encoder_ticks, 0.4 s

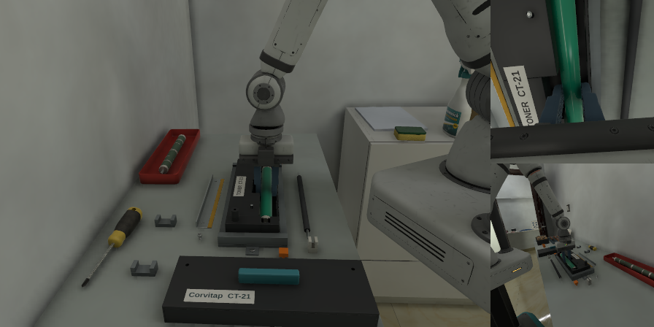R joints -57 32 124 0 24 -96, 295 358 33, 0 0 -100, -46 -89 0, 23. Torso joints 549. Base. Camera -323 661 422, 84 -35 -43, -39 -92 -2
1402,2410,3460,2047,2324,956,23,549,0,0,2048

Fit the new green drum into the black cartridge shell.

1402,2410,3460,2047,2324,961,34,549,0,0,2048
